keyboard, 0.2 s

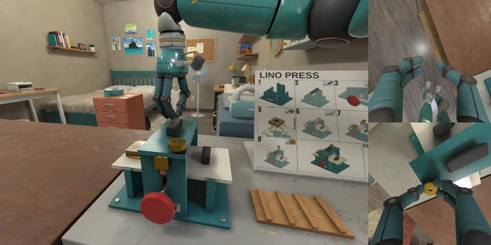R -25 103 393, 1 100 0, -59 1 -81, 17, tips 0 -18 145, 12 14 146, -12 18 146. L -402 49 37, -34 91 24, 58 0 82, 27, tips 0 22 146, 12 -21 147, -12 -21 147. Base. Head -31 19. Camera 268, 0 32 95, 100 0 0

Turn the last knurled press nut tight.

R> s1 e25 x15 L> x1
